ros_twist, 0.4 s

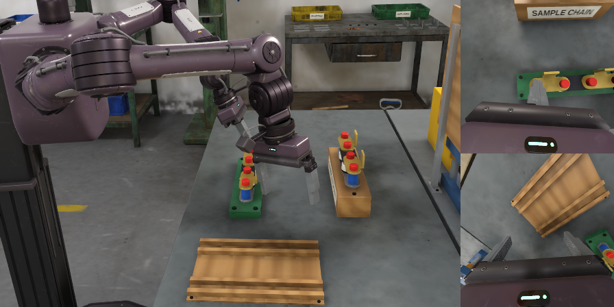R 550 -367 182, 16 -5 -99, -69 71 -15, 110. L 517 100 104, 44 -14 -88, -30 -95 0, 0. Base. Camera 387 -1262 684, 5 91 -41, 100 -7 -4

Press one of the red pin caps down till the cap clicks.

right_twist: {linear: {x: -0.001, y: 0.000, z: 0.001}, angular: {x: 0.00, y: 0.00, z: 0.00}}
right_gripper: {position: 0.110}
left_twist: {linear: {x: 0.006, y: -0.002, z: -0.046}, angular: {x: 0.00, y: 0.00, z: 0.00}}
left_gripper: {position: 0.000}
cmd_vel: {linear: {x: 0.000, y: 0.000}, angular: {z: 0.000}}
